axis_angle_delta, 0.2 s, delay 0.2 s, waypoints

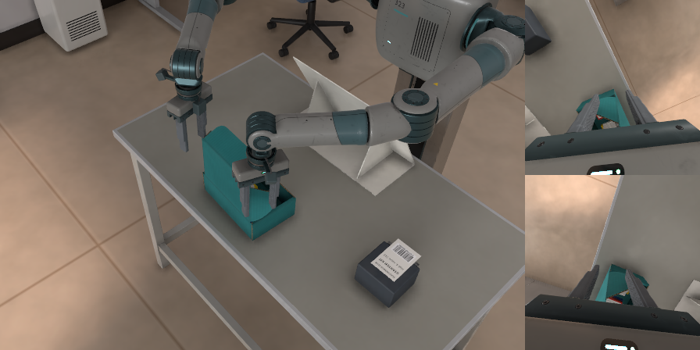R 742 -278 189, 4 0 -100, -99 -13 -3, 62. L 780 25 189, 3 0 -100, 93 -38 3, 63. Base. Camera 1396 643 1285, -48 -47 -75, -71 71 1

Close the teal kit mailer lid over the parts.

right position: -2.3 4.5 -0.6; rotation: 0.01 -0.55 -0.83 5.5
left position: -3.3 -3.5 -0.6; rotation: -0.15 -0.54 0.83 5.6
base: 0.0 0.0 0.0
